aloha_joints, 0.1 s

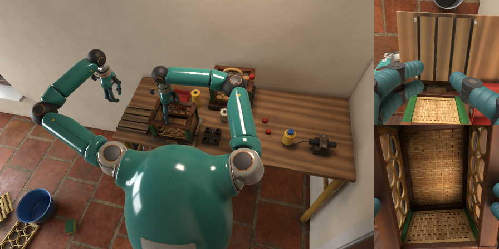R joints 119 23 -69 86 96 -97 98, 425 105 166, 0 -1 -100, 99 -14 1, 119, tips 0 -69 146, 12 67 146, -12 67 147. L joints 115 96 -77 104 -71 97 27, 456 370 229, 0 0 -100, 99 -15 0, 27, tips 0 23 145, 12 -21 147, -12 -21 146. Torso joints 414. Base. Camera -303 -187 1106, 56 18 -81, 13 -98 -13
[2.013, 1.677, -1.338, 1.819, -1.247, 1.698, 0.470, 0.21, 0.000, 0.023, 0.145, 0.012, -0.021, 0.147, -0.012, -0.021, 0.146, 2.078, 0.398, -1.201, 1.507, 1.680, -1.689, 1.713, 0.94, 0.000, -0.069, 0.146, 0.012, 0.067, 0.146, -0.012, 0.067, 0.147, 0.414, 0.000, 0.000, 0.000]

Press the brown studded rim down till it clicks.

[2.013, 1.677, -1.338, 1.819, -1.247, 1.698, 0.470, 0.21, 0.000, 0.023, 0.145, 0.012, -0.022, 0.146, -0.012, -0.021, 0.146, 2.070, 0.396, -1.205, 1.511, 1.672, -1.683, 1.717, 0.95, 0.000, -0.070, 0.146, 0.012, 0.068, 0.146, -0.012, 0.068, 0.146, 0.414, 0.000, 0.000, 0.000]
